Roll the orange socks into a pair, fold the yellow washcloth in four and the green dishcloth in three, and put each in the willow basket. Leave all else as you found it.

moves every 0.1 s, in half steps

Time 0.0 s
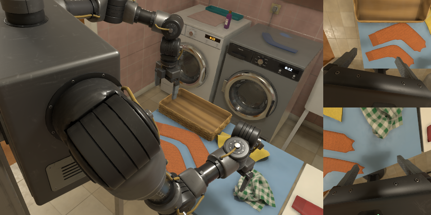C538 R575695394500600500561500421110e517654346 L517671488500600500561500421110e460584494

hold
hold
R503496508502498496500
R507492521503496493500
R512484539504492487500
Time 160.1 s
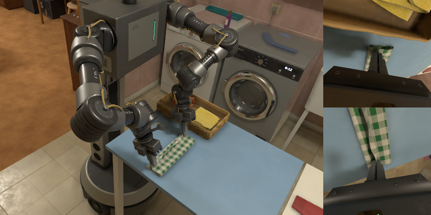C538 R509723427532594487575466443007e462626386 L544722473514592465575466443003e581622519

R493516505
hold
hold
hold
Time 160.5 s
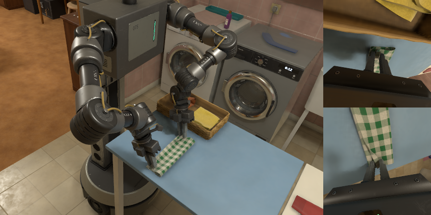C538 R508724428532594486575466443014e462628386 L543723473515592465574466443014e580624518

hold
hold
hold
hold
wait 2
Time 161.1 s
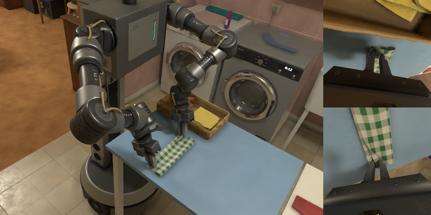C538 R508724428532594486575466443014e462628386 L543723473515592465574466443014e580624518

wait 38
R496500505502500501500 L496500505501500503500
R473496523510500512500e511484501 L472496520509500513500
R452490539518496522528e519470502 L451490536517498524528
R458474531515482525500e515458501 L459476534520484528500
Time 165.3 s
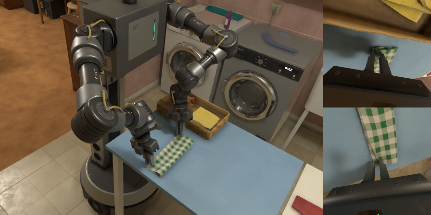C538 R504723431526596492577474442014e463626386 L539723476508595469577474441014e581623519

R480462510509466522500 L485462517516464526500
R506448487501448516500 L513448495513446520500
R520448477497436510500 L527448486510434516500
R526462475495430506500 L530462484509430513500
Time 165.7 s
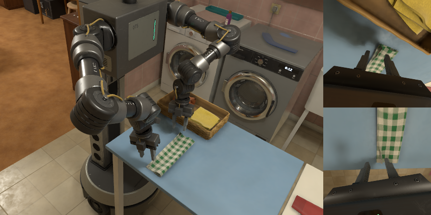C538 R503715431516599500593485466042e463616385 L539715477502598479593491465042e583617520

R522482477496428505500 L527482486508428515500
R518498482496428505500e503486499 L521498488507428512500
R517504484496428505500 L521504488507428512500
R516506486494428504500 L519506489509428513500
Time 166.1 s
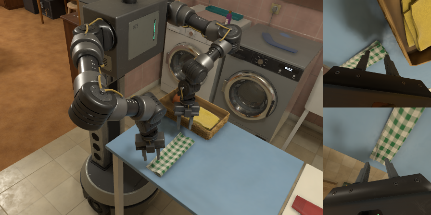C538 R507713427512599504598488512042e463613385 L543712475502599485599500512042e583618521

R515508487494428504500 L518508491508428515500
R512510488494428504500 L515510492509428513500e499520502
R512514490495428506500 L512516493507428512500e499520502
R509520491496428505500 L511520492507428512500
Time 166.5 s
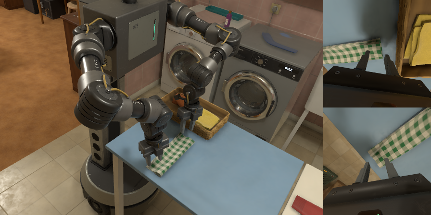C538 R509715425507600505583491556042e466613386 L546714473498600491583506555042e584622522

R508524493496432505500 L508522493507432512500
R504518495496454503500 L506516496505456509500
R503508499e515498505 L503508499503480504500
hold
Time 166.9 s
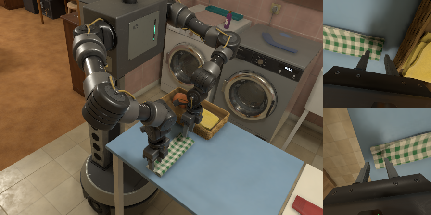C538 R510718424503600505561495579042e470614387 L548718472495600493561509579042e584626523

hold
hold
R500520496500496500500 L500520504500496500500
R501540494500494500500 L500540509500494500500
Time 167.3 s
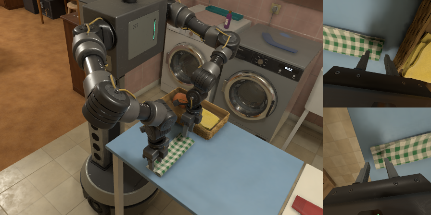C538 R510719424503600505560494580042e471614387 L547718472495600494560508579042e583626523

R501552494 L500552509
R500546496 L500546504
R501528498 L498528499
R503512504500500500489 L495512497498500499489
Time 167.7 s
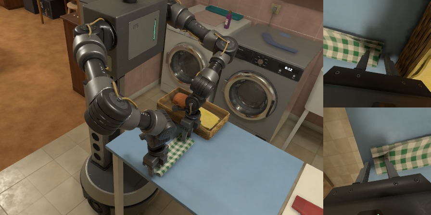C538 R510727423503600505559495581042e471620388 L547727473495600494559508580042e582633523

R505502507 L495502493
R506502510500500500481 L495502493500500500477
R505502509 L492502489
R505504509500500500490 L492500489500500500483
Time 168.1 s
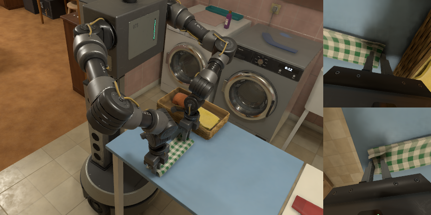C538 R511727424503600504559495581020e473620388 L546727472495600493559508581020e581633522

R507502512500500500490 L492500489
R507504512500500500497 L495504491
L496502494
R503504504500500500497
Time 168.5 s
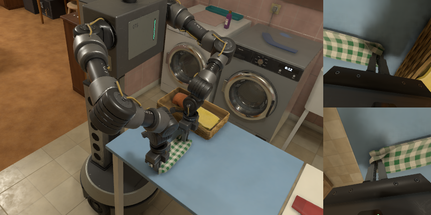C538 R513727426503600504558495581008e475621389 L545727470495600493559508581008e580633521

hold
L499504497500500500495
hold
hold
